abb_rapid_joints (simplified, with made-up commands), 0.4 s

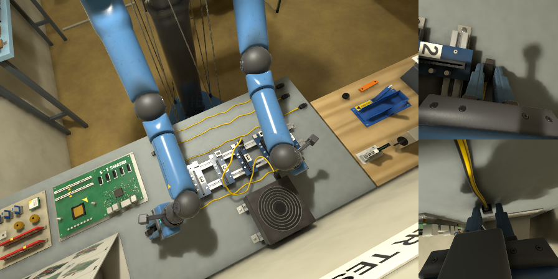R joints 2 39 50 -44 -88 -91, 656 -387 19, 0 -69 -72, 100 0 0, 27. L joints -15 44 46 -31 -98 -78, 657 183 18, 0 53 -85, 100 0 0, 20. Torso joints 665. Base. Camera 762 -170 777, -39 11 -91, 41 91 -7
T_ROB_R: MoveAbsJ [1.6,39.4,49.5,-44.0,-88.1,-90.7], v10, fine, tool0;
T_ROB_R: g_MoveTo 26.7;
T_ROB_L: MoveAbsJ [-14.5,44.3,45.8,-30.9,-97.8,-77.7], v10, fine, tool0;
T_ROB_L: g_MoveTo 19.6;
Set_torso [665.3];
Set_base [0.0,0.0,0.0];

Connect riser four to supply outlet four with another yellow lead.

T_ROB_R: g_MoveTo 0.0;
T_ROB_L: MoveAbsJ [-14.5,44.1,46.1,-30.9,-97.9,-77.7], v10, fine, tool0;
T_ROB_L: g_MoveTo 0.0;
Set_base [-0.2,0.0,0.0];
